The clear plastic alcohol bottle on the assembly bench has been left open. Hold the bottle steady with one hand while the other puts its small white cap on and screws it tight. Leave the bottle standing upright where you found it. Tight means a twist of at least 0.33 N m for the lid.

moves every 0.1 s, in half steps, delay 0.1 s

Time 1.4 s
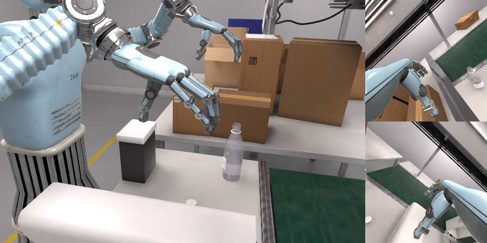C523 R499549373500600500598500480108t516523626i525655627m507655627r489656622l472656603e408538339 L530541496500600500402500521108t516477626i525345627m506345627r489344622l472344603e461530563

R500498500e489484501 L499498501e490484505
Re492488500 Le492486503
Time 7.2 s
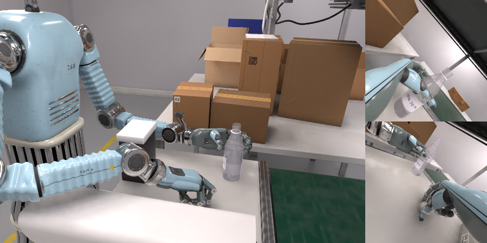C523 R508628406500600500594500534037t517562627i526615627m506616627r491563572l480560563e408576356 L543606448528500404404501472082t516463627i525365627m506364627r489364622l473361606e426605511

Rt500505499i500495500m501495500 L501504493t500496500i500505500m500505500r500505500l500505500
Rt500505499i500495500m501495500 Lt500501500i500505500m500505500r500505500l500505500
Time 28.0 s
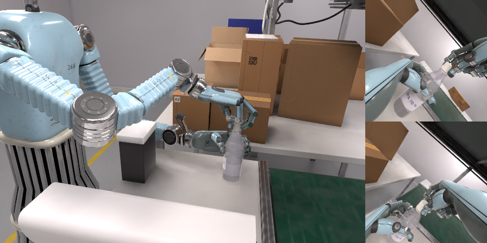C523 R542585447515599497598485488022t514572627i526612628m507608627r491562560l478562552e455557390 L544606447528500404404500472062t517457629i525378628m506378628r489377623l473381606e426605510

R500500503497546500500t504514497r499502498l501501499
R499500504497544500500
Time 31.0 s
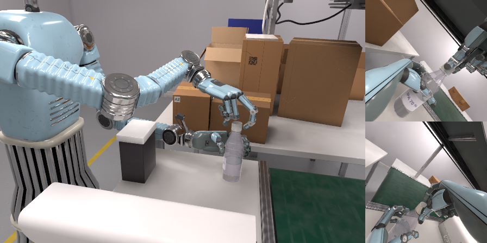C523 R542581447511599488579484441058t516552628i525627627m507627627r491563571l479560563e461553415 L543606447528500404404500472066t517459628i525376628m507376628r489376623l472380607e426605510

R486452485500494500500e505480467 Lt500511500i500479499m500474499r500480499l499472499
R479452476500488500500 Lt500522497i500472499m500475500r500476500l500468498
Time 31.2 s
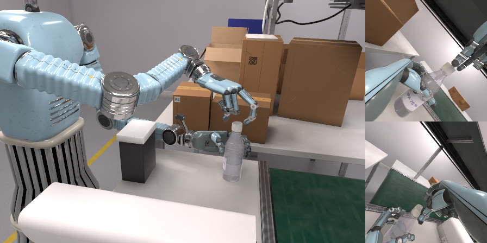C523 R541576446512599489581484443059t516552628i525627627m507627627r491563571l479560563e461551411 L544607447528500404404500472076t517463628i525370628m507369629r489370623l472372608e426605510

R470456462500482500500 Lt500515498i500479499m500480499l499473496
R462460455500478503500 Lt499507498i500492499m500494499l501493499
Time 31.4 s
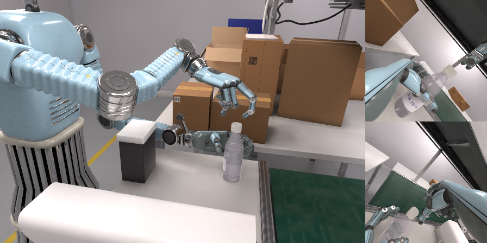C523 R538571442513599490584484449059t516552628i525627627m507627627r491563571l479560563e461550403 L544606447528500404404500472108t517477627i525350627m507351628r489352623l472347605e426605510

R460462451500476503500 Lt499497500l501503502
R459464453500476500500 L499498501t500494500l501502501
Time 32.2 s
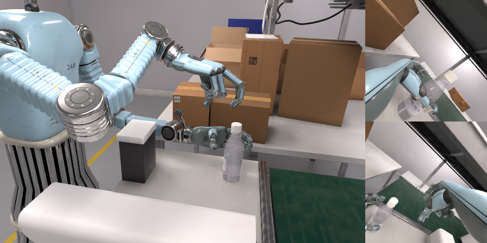C523 R526559428514599493594484471059t516552628i525627627m507627627r491563571l479560563e452550379 L541603454529500404404500471105t516472627i525350627m507350627r489350623l473347606e424605516

R499500501500500500500 L482472556
L481468558
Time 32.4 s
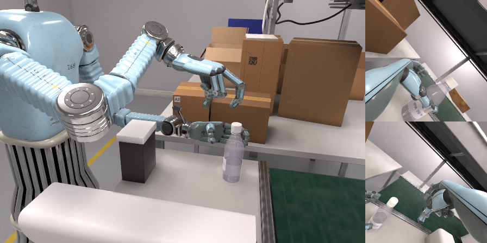C523 R526560428514599493595484471059t516552628i525627627m507627627r491563571l479560563e452550379 L540600461529500404404500471105t516472627i525350627m507350627r489350623l473347606e422605522

L482468553
L486472546
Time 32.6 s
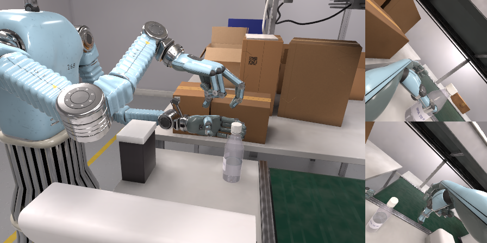C523 R525560428514599493595484471059t516552628i525627627m507627627r491563571l479560563e452550379 L538597467529500404404500471105t516472627i525350627m507350627r489350623l473347606e420604528

L491480535
L494488522
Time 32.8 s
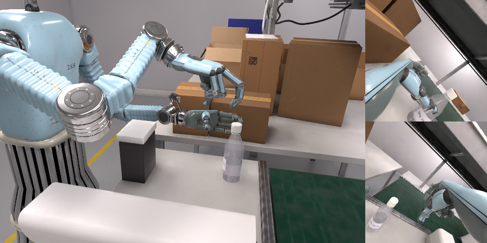C523 R525560428514599493595484471059t516552628i525627627m507627627r491563571l479560563e452550379 L536595471529500404404500471105t516472627i525350627m507350627r489350623l473347606e419603532

L496494510
hold
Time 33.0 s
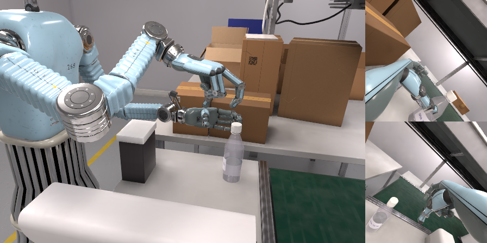C523 R525560428514599493594484471059t516552628i525627627m507627627r491563571l479560563e452550379 L536594472528500404404500472105t516472627i525350627m507350627r489350623l473347606e418603534

hold
hold
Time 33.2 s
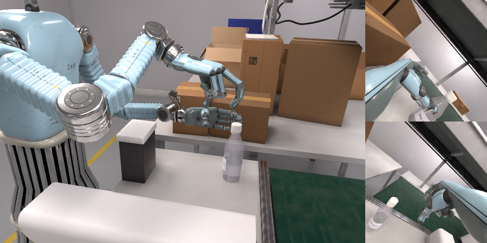C523 R525560428514599493594484471059t516552628i525627627m507627627r491563571l479560563e452550379 L536594472528500404404500472105t516472627i525350627m507350627r489350623l473347606e418603534

hold
hold
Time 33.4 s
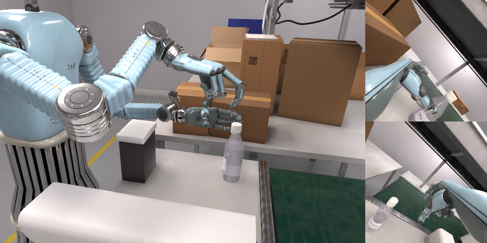C523 R525560428514599493594484471059t516552628i525627627m507627627r491563571l479560563e452550379 L536594472528500404404500472105t516472627i525350627m507350627r489350623l473347606e418603534

hold
hold
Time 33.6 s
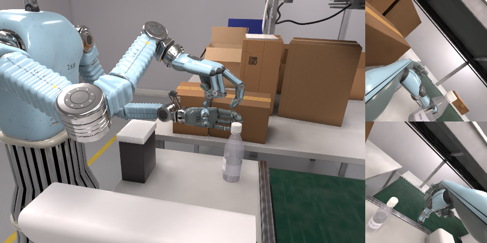C523 R525560428514599493594484471059t516552628i525627627m507627627r491563571l479560563e452550379 L536594472528500404404500472105t516472627i525350627m507350627r489350623l473347606e418603534

hold
hold
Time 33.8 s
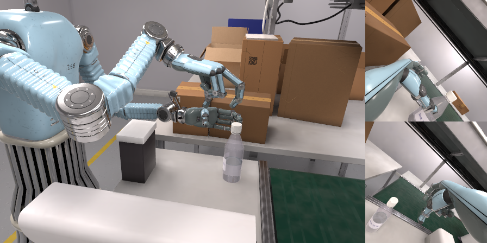C523 R525560428514599493594484471059t516552628i525627627m507627627r491563571l479560563e452550379 L536594472528500404404500472105t516472627i525350627m507350627r489350623l473347606e418603534

done
